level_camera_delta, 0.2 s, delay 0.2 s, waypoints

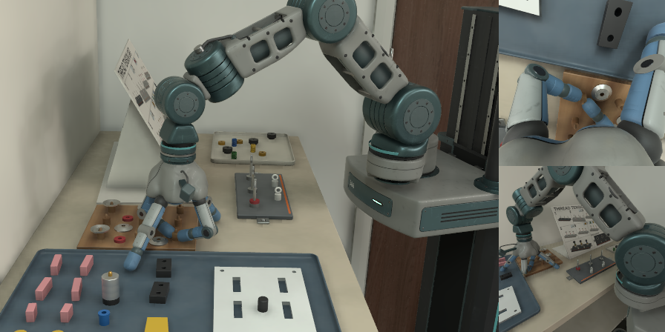R -108 502 1043, -1 100 -1, -87 0 50, 8, tips 0 -13 127, 123 0 139, 0 14 127, -125 0 137. Base. Camera 504, 1 32 95, 100 -4 0

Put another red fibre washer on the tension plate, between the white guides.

R509500497500500500492t500505495i500500500m500491492r499500500 B500500500
